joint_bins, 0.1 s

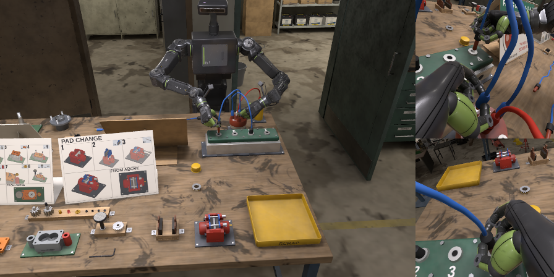R joints 74 28 -81 79 48 -37 97, 663 -17 163, 17 72 -67, 96 -26 -3, 7, tips 17 30 107, 19 59 109, 7 45 63, -10 43 56, -22 42 50. L joints 45 40 -42 83 109 -61 7, 505 99 144, -42 -72 -55, -87 50 1, 4, tips 14 -33 107, 18 -59 108, 6 -45 63, -10 -43 56, -22 -42 51. Torso joints 468. Base. Camera 2210 -195 1106, -83 6 -55, 7 100 0

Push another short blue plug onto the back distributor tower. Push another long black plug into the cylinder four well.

127 127 128 125 128 130 127 0 128 128 128 128 128 128 128 128 128 128 128 128 128 128 128 127 127 128 126 128 128 126 0 128 128 128 128 128 128 128 128 128 128 128 128 128 128 128 128 128 128 128
